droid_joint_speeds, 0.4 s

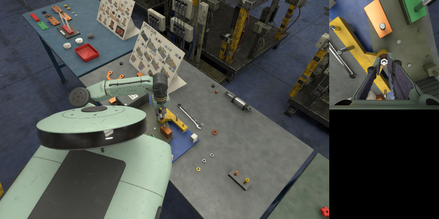R joints -61 103 68 129 -114 -98 -100, 564 -36 84, 1 0 -100, -47 88 0, 16. Torso joints 613. Base. Camera -91 -245 1005, 59 17 -79, 28 -96 0

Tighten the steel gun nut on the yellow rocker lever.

[-0.01, -0.02, 0.00, 0.00, 0.01, 0.00, 2.02, 0.94, 0.002, 0.000, 0.000, 0.000]
